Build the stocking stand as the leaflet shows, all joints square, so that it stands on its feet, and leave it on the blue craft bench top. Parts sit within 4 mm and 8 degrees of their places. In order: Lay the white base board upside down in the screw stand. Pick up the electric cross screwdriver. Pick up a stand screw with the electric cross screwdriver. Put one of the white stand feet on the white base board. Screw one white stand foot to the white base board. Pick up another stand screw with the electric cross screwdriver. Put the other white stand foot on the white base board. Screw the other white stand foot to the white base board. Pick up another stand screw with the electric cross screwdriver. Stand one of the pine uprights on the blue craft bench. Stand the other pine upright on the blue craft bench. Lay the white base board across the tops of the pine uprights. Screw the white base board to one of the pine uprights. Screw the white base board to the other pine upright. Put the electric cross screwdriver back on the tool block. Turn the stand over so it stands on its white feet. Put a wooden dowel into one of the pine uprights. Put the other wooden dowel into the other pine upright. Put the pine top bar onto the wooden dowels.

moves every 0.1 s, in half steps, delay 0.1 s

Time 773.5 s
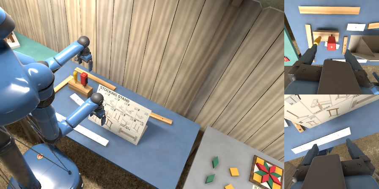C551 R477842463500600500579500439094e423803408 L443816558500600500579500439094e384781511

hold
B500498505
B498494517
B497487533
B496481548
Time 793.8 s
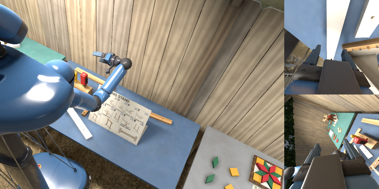C551 R466773543417530548547584528079e472788457 L424865499523591467588495548072e355800462

L490434519518552490500
L494434525519552489500
L498438530519552489500
L501440534520552491500
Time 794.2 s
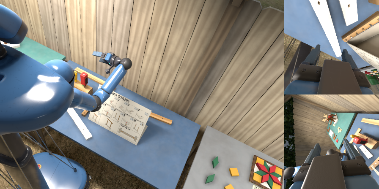C551 R466773543417530548547584528079e472788457 L423851505519594472598483508074e356799463

L505444538522552490500
L509446543522552490500
L512448547522552490500
L517452547520552491500
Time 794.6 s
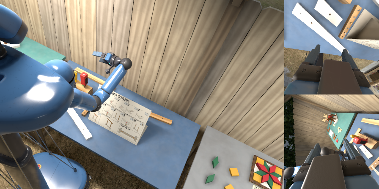C551 R466773543417530548547584528079e472788457 L424839514517597481591477466074e361797468

L520456550521552493500
L520458552521552493500
L522460551521552493500
L525464553519554493500
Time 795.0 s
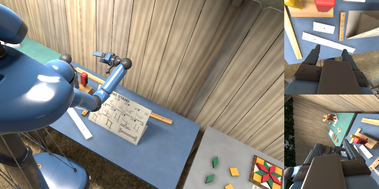C551 R466773543417530548547584528079e472788457 L429829525517598489569481430074e367793475

L525468553517554494500
L527472552516554492500
L526476550514554493500
L525480548513554493500
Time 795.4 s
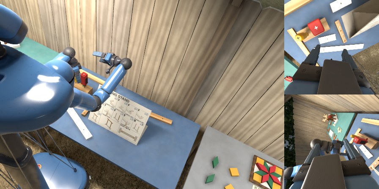C551 R466773543417530548547584528079e472788457 L435823537518598494533488407074e373787483

L524484544513556493500
L523490543510556492500
L520496540508556493500
L517502536507556491500
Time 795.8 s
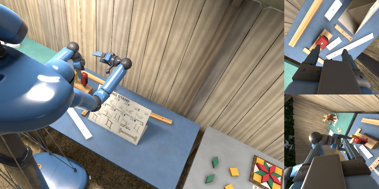C551 R466773543417530548547584528079e472788457 L440821547521598493491494401074e377779491

L514508529505554490500
L512510521502548489500
L507508514501536491500
L503506508500522494500
